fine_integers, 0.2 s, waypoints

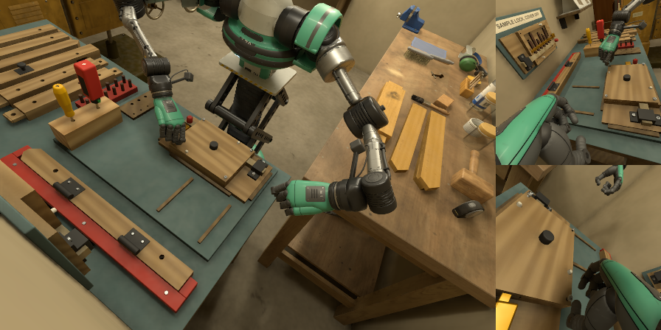R 490 4 881, 20 5 -98, 31 94 11, 10, tips 18 29 106, 18 65 108, 6 43 74, -10 40 66, -21 39 59. L 504 403 989, -28 -23 -93, -57 82 -3, 12, tips 18 -28 107, 18 -66 108, 7 -44 74, -10 -40 66, -21 -39 59. Base. Camera 907 410 1515, -61 -20 -77, -54 82 21
48993,373,88064,4873,29126,1164,971,1782,2923,10600,1800,6467,10769,611,4320,7403,-999,4032,6583,-2147,3933,5920,50382,40271,98933,8317,-26658,1984,1165,1765,-2821,10655,1757,-6610,10763,656,-4362,7421,-1017,-4006,6574,-2125,-3939,5905,0,0,0

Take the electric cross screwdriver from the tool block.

48975,354,88302,4839,29154,1178,1239,1782,2623,11150,1700,6967,11419,561,4370,8053,-1045,4038,6636,-2128,3934,5924,50383,40273,98928,8491,-26670,2027,1205,1766,-2805,10724,1761,-6536,10843,656,-4369,7400,-1024,-4000,6560,-2165,-3941,5838,-2,36,7
